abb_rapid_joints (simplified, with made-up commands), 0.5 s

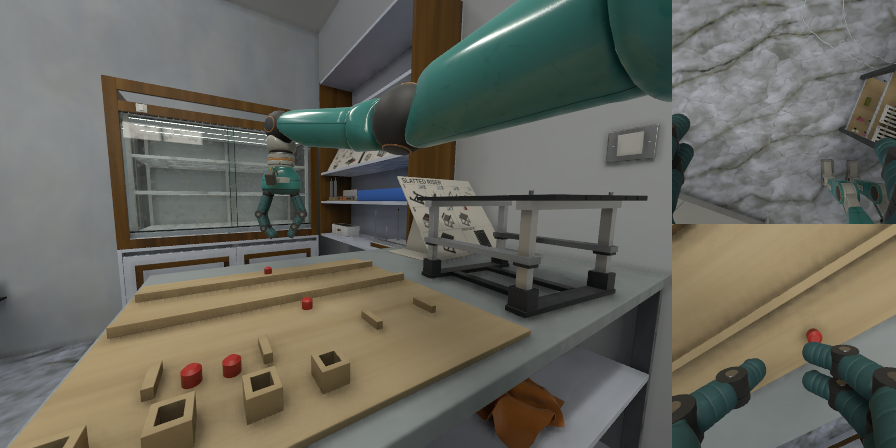R joints 97 55 -56 43 81 -100 -34, 642 -371 112, 0 2 -100, 73 68 1, 26, tips 0 -22 146, 12 21 146, -12 21 147. L joints 147 22 105 74 67 95 -155, 510 464 355, 26 0 -97, -1 -100 0, 126, tips 0 75 145, 12 -74 147, -12 -74 147. Torso joints 442. Base. Head -46 6. Camera 169 -66 185, 69 -71 -10, -72 -70 0
T_ROB_R: MoveAbsJ [96.6,54.7,-55.8,43.3,81.0,-99.6,-33.9], v10, fine, tool0;
T_ROB_R: g_MoveTo 25.5;
T_ROB_R: Set_thumb [0.0,-21.7,145.7];
T_ROB_R: Set_index [11.5,21.2,146.4];
T_ROB_R: Set_middle [-11.5,20.7,146.7];
T_ROB_L: MoveAbsJ [147.2,22.4,105.3,73.9,66.9,94.6,-155.0], v10, fine, tool0;
T_ROB_L: g_MoveTo 126.1;
T_ROB_L: Set_thumb [0.0,75.1,145.5];
T_ROB_L: Set_index [11.5,-74.1,146.5];
T_ROB_L: Set_middle [-11.5,-74.1,146.5];
Set_torso [441.6];
Set_base [0.0,0.0,0.0];
Set_head [-45.9,5.7];

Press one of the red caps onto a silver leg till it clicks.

T_ROB_R: MoveAbsJ [98.8,44.3,-56.9,25.3,78.0,-93.6,-39.7], v150, fine, tool0;
T_ROB_R: g_MoveTo 25.3;
T_ROB_R: Set_thumb [0.0,-21.4,145.3];
T_ROB_R: Set_index [11.5,21.0,146.4];
T_ROB_R: Set_middle [-11.5,21.1,146.3];
Set_base [0.0,-0.1,0.0];
Set_head [-45.9,5.9];
